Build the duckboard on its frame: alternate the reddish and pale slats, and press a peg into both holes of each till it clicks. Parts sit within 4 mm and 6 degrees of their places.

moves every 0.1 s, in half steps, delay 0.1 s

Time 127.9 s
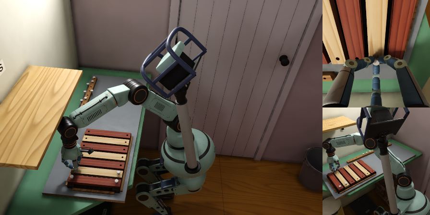C541 R418800476502600497444499417011t500487646i512507647m488507646e485725531

Rt500512494i486490491m514491492
Rt500513493i484490490m515491491
Rt500511495i487492493m512493493
R500502500t500504498i496497498m504497498
Rt500499500i501501500m499500500
R499500498t500496500i503502500m497501500
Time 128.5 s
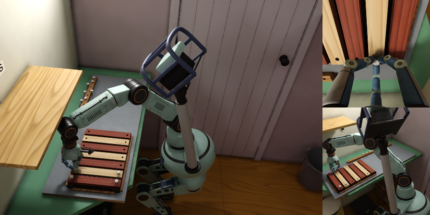C541 R418800476502600497444499417013t500486647i512507647m487507646e485725531

R499496498t500495500i504502500m496502500
R500486500t500488500i511506500m489507500
R501476504t500490500i509505500m492505500
R497472518
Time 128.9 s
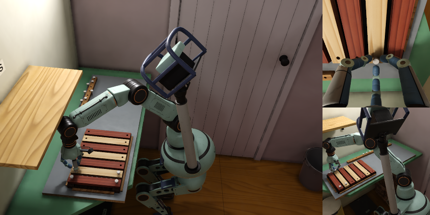C541 R418798476502600497444499417028t500478647i518511647m481511646e485725531

R492472539t500498500
R487482568
R484494590
R482500599503500501500
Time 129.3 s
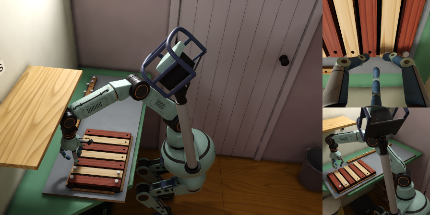C541 R415793490502600497444499417037t500473647i523513647m477513646e487721538

R481502601
R481504601
R480504599
R482504599503500501500
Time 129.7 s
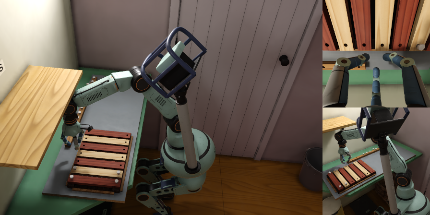C541 R412794509501600498445499417037t500473647i523513647m477513646e489717545

R482504599
R483506601
R481506601503500501500
R481504601
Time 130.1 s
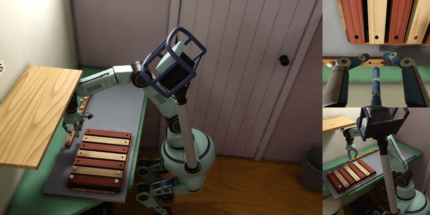C541 R407795534500600499445499417037t500473647i523513647m477513646e490715554

R482504599
R482506599503500501500
R482506597
R484506585
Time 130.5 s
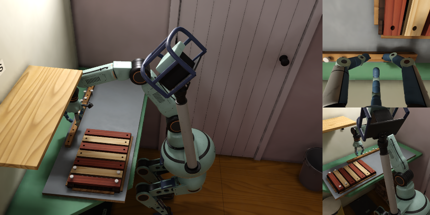C541 R403796556500600500445500417037t500473647i523513647m477513646e489716560

R487508570
R492510545
R495510523
R499506509
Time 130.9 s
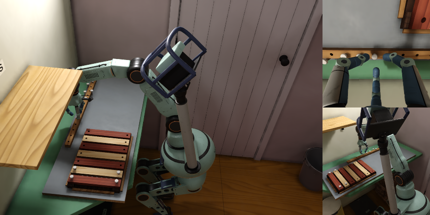C541 R401798566500600500445500417037t500473647i523513647m477513646e487717562

R501504502
hold
hold
hold
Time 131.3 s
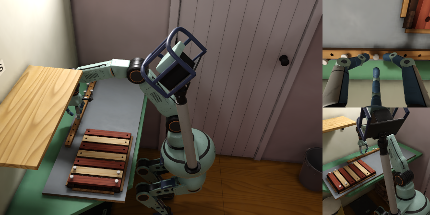C541 R401799567500600500445500417037t500473647i523513647m477513646e486717563

R500514500t500505500i495497500m504498500
R502526499501500502500
R502526499t500505500
R502516499t500505500i495497500m504498500
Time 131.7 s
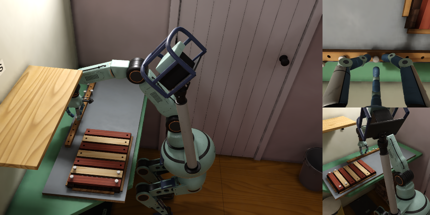C541 R402803567499600500445500417028t500478647i519511647m481511646e486718563

R500508500t500505500i495497500
R500504500t500505500i495497500m504498500
Rt500505500i495497500m504498500
Rt500505500i495497500m504498500
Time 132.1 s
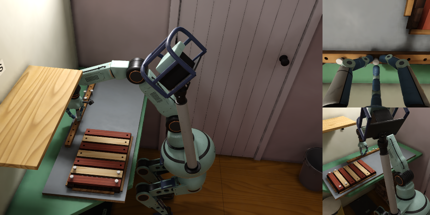C541 R402804567499600500445500417017t500484647i514508647m484509646e486718563

Rt500505500i495497500m504498501
Rt500500499i499500499m504498500
Rt500502499i497498498m501499499
Rt500508496i490494494m507496495
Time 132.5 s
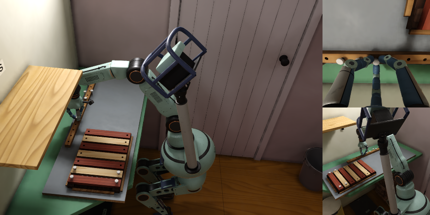C541 R402804567499600500445500417014t500485647i513508648m487508647e486718563

R500500500t500512495i485491492m511493493
R500490500t500512495i485491492m512493493
R500480500
R498468501
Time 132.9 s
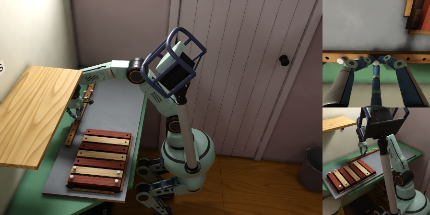C541 R402802567499600500445500417011t500487647i511507647m487507646e487717563

R501460497
R515460482
R534466461
R550478441
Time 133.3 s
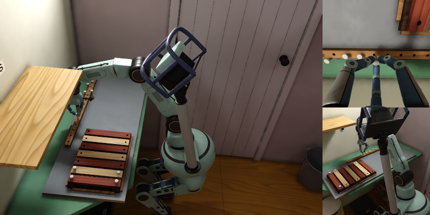C541 R405794563499600501445500417011t500487647i511507647m487507646e491714561

R560488427
R566494419
R566496421t500512494i485490491m514492492
R566496421t500513493i483489489m515491491
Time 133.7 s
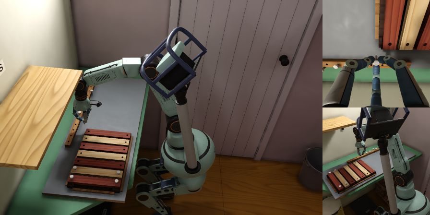C541 R417792548498600501445500417011t500487647i511507647m487507646e501709559

R566496421t500515492i482488488m517490490
R568498420
R566498421
R566496421
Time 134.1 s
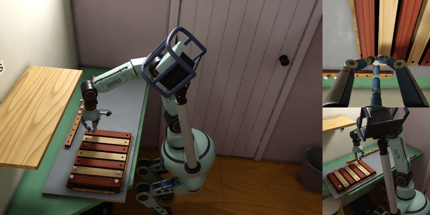C541 R432791531498600501445500417010t500487647i511506647m488507646e511705558

R566496421
R566496421
R566498421
R566498419
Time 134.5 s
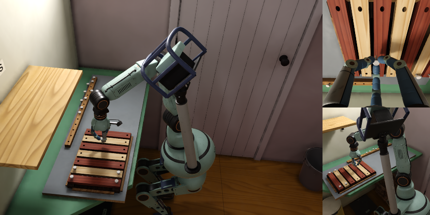C541 R447791513498600501445500417010t500487647i511506647m488507646e517703559

R564496422
R566498419
R564500422
R558502432
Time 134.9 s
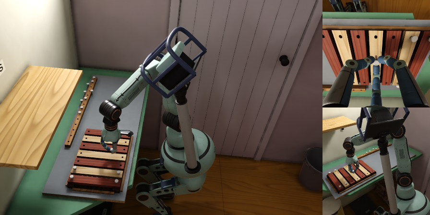C541 R461790496498600500445499417010t500487647i511506647m488507646e517703559

R547502444
R530506463
R516508480t500512494i484491490m514492492
R506506494t500511494i486492491m512493493
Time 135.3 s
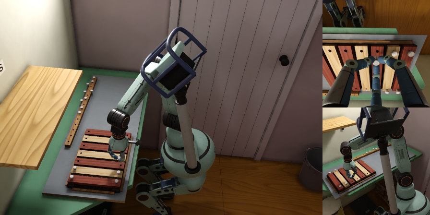C541 R470791485499600500445499417010t500487647i511506647m488507646e516704556

Rt500510495i487492492m512493494
R499502498499500498500
hold
R498500501
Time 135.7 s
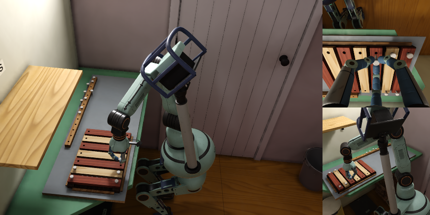C541 R471792484500600500445500417011t500487647i511507647m487508646e515704555

hold
hold
hold
R502510499499500503500
R504518501497500503500
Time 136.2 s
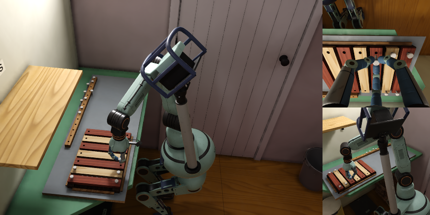C541 R471792485500600500445500417011t500487647i511507647m487508646e515704555

R504520501
R502522499
R500522500
R500520500
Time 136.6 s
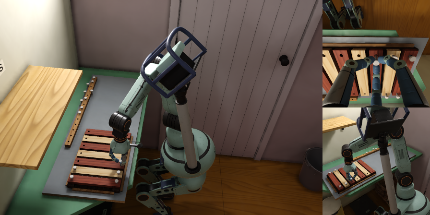C541 R471797484498600498445498417011t500487647i511507647m487508646e515704555

R500520500
R500518500t500511494i486491492m513492492
R500512500t500510495i487492493m513493493
Rt500511495i486491492m513492492
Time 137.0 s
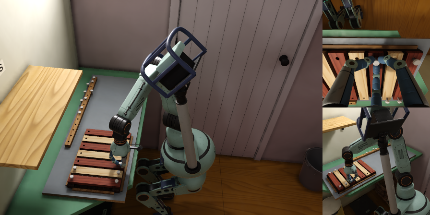C541 R471800485498600498445498417011t500487646i511507647m487508646e515704554

Rt500512494i484490491m515492491
Rt500514493i482489489m516490490
Rt500511495i486492492m513492493
R500504500t500504499i495497498m504497498
R499502498t500499500i501501500m499501500
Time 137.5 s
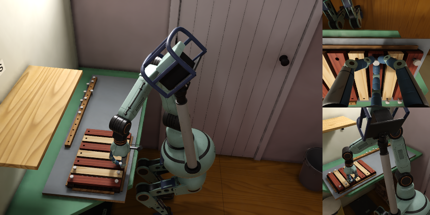C541 R471800485498600498445498417011t500487647i511507647m488507646e515704554

R499500498t500497500i503502500m497502500
R500496500t500495500i504503500m496503500
R500486500t500487499i512507499m489506500
R499476503i510505499m492504500
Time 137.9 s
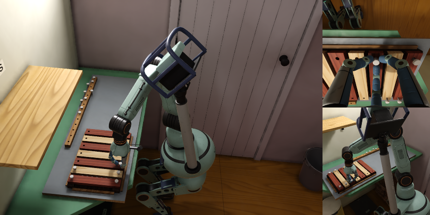C541 R471799484498600498445498417019t500483647i515509647m484510646e515704554

R490472514t500493500i507504500
R477472531t500499500i502501500
R460482556
R445494575m500500501
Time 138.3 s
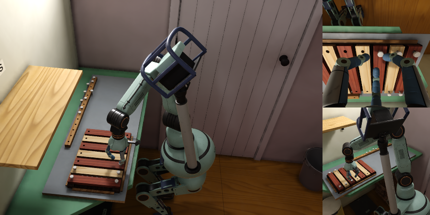C541 R468793489498600498445497417037t500474647i523513647m477513646e516703557

R439500582
R439502582
R437504584
R437504582
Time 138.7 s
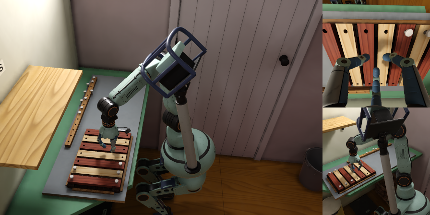C541 R454793507499600498445498417036t500474646i523513647m477513647e519703561

R437504582
R437504584
R439504584502500499500
R439504582
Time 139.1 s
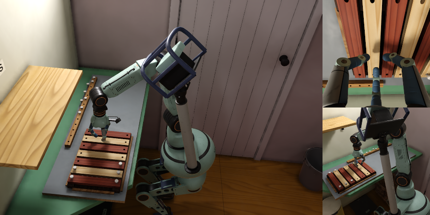C541 R441794526499600498445498417036t500474646i523513647m477513647e518703560

R438504580
R437504584503500501500
R437506584
R439506582
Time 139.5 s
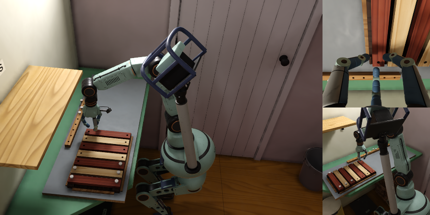C541 R427795544499600499445499417036t500474646i523513647m477513647e510705559

R439504582
R439504582
R437506582503500501500
R440506579
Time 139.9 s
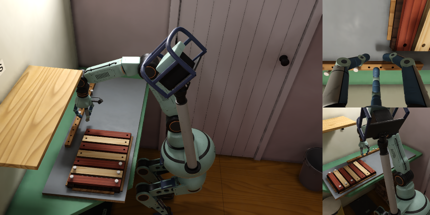C541 R414796562500600499445499417036t500474646i523513647m477513647e500710561

R448508570
R460508556502500499500
R474508536
R485510520
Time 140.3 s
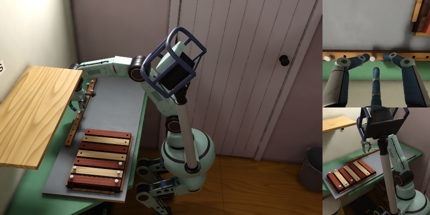C541 R403798576500600500445500417036t500474646i523513647m477513647e489716565

R494508508
hold
hold
R499500498
hold
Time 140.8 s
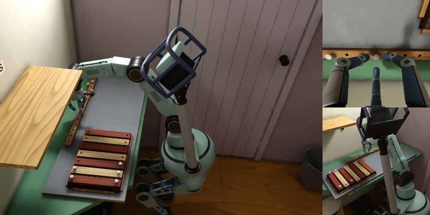C541 R402799578500600500445500417036t500474646i523513647m477513647e487718566

hold
R502514499t500504500i496498500m505497500
R503528501501500502500
R500526500t500504500i496498500m505497499
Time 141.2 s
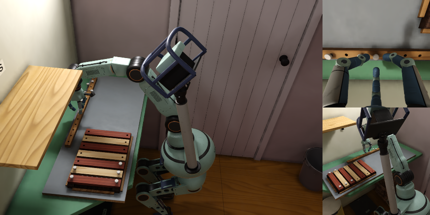C541 R402800578500600500445500417035t500475646i522513647m478513647e486718566

R500516500t500504500i496497500m505497499
R500510500t500504500i496497500m505497500
Rt500504500i496497500
Rt500504500i495498500m504498500
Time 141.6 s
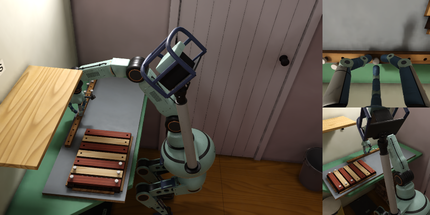C541 R402804578499600501445500417021t500481646i517509647m485509647e486718566

Rt500504500i495498500m505497500
Rt500504500i495498500m505497500
Rt500501500i499499499m501499499
Rt500505498i493496496m507496496
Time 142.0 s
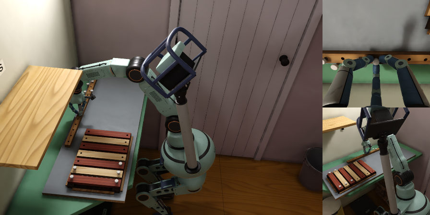C541 R402804578499600501445500417014t500484647i513508647m488507647e486718566

Rt500510494i486492491m513492491
R500498500t500514493i482490489m518490489
R500490500t500513493m517491489
R500480500m516491490
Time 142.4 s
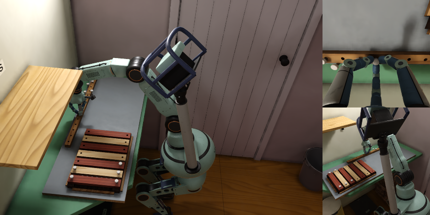C541 R402804578499600501445500417011t500485646i512507646m489506646e486718566

R500470500
R501462496i484489490
R508466474t500508496i489492494m510494494
R516476448
